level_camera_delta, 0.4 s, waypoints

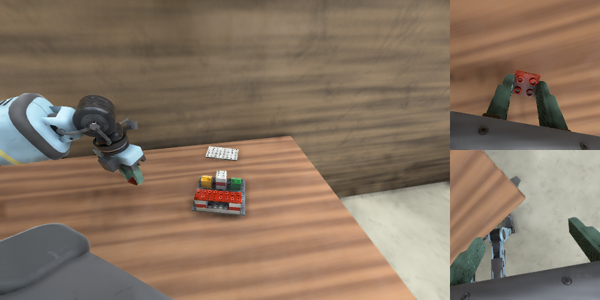R 405 256 -6, 1 100 0, 93 -1 -36, 110. L -272 380 299, 0 100 0, 94 0 -33, 30. Base. Head 21 42. Camera 457, 0 67 74, 100 0 0

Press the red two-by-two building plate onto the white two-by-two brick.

R500500500 L650485512500484500470 B500500500
